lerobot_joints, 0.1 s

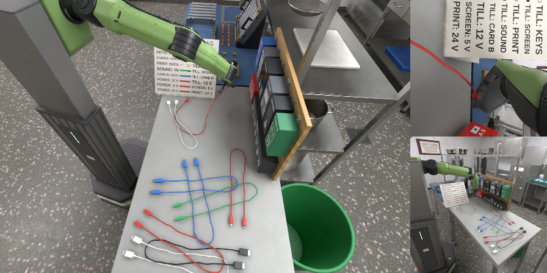R joints -44 81 70 26 14, 368 -628 902, 46 -46 -76, 59 80 -13, 1, tips 15 35 124, 16 59 126, 6 45 62, -10 43 55. Torso joints 780. Base. Camera -544 -774 1628, 58 18 -79, 33 -94 2
{"j1.pos": -44.3, "j2.pos": 81.4, "j3.pos": 70.4, "j4.pos": 25.9, "j5.pos": 13.9, "grip.pos": 1, "thumb_x.pos": 15.4, "thumb_y.pos": 35.4, "thumb_z.pos": 124.2, "index_x.pos": 16.3, "index_y.pos": 58.6, "index_z.pos": 126.4, "middle_x.pos": 6.3, "middle_y.pos": 45.0, "middle_z.pos": 62.4, "ring_x.pos": -10.0, "ring_y.pos": 43.1, "ring_z.pos": 55.3, "t1.pos": 780.0, "forward.pos": 0.0, "left.pos": 0.0, "turn_left.pos": 0.0}

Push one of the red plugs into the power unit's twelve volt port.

{"j1.pos": -42.2, "j2.pos": 80.1, "j3.pos": 73.3, "j4.pos": 16.7, "j5.pos": 16.9, "grip.pos": 0, "thumb_x.pos": 16.4, "thumb_y.pos": 44.4, "thumb_z.pos": 121.2, "index_x.pos": 17.7, "index_y.pos": 48.0, "index_z.pos": 123.2, "middle_x.pos": 6.2, "middle_y.pos": 45.0, "middle_z.pos": 62.2, "ring_x.pos": -10.0, "ring_y.pos": 43.1, "ring_z.pos": 55.2, "t1.pos": 780.0, "forward.pos": 0.2, "left.pos": 0.0, "turn_left.pos": 0.0}
